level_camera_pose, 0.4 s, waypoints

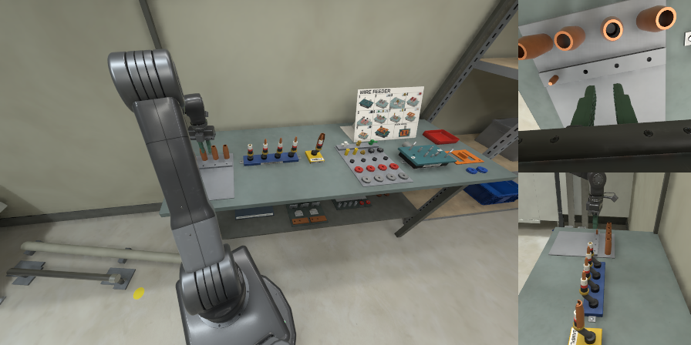R -254 511 667, 0 100 0, 100 0 1, 22. Base. Camera 620, 0 70 71, 100 0 0
R436628417500600500600500501022 B500500500

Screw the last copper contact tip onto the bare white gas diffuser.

R419635415500600500572500570022
